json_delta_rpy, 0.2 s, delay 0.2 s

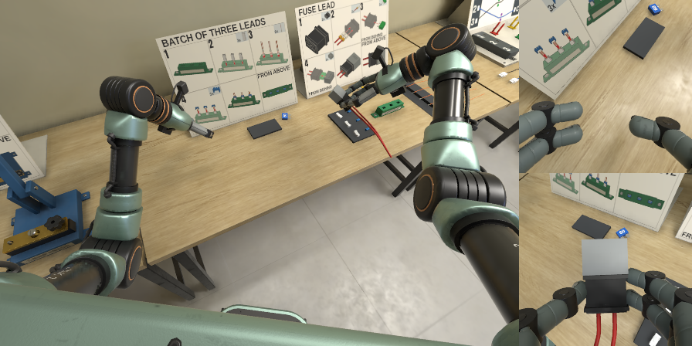R 697 -175 174, 18 65 -74, 92 -38 -11, 33, tips 0 -25 145, 12 27 147, -12 25 146. L 581 231 130, 51 -25 -82, -43 -90 1, 40, tips 0 29 130, 12 -28 131, -12 -28 131. Base. Camera 126 8 605, 56 7 -82, 11 -99 0

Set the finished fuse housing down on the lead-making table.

{"right": {"position": {"x": -1.2, "y": 8.4, "z": -22.7}, "rotation": {"roll": -5.1, "pitch": 3.0, "yaw": -11.4}, "grip": 0.14}}
